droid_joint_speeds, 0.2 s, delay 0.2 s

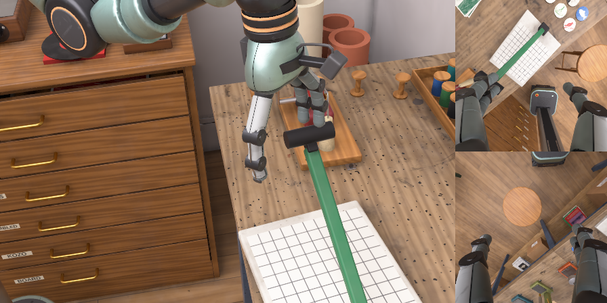R joints 57 0 59 0 -116 -90, 657 -239 1162, 0 0 -100, 0 100 0, 126, tips 0 -75 146, 12 74 147, -12 74 147. L joints 51 3 71 2 -114 91, 657 257 1164, 12 0 -99, 2 -100 1, 106, tips 0 62 146, 12 -61 147, -12 -61 147. Torso joints 887. Camera 951 -201 1624, -49 57 -66, 80 60 -7

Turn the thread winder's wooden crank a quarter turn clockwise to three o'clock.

[0.00, 0.00, -0.01, 0.00, 0.00, 0.00, 0.00, 0.000, 0.000, 0.000, 0.000, 0.000, 0.000, 0.000, 0.000, 0.000, -0.82, 0.56, 1.20, 0.49, 0.25, 0.46, 0.37, 0.000, -0.021, 0.001, 0.000, 0.036, 0.000, 0.000, 0.036, 0.000, 0.000]
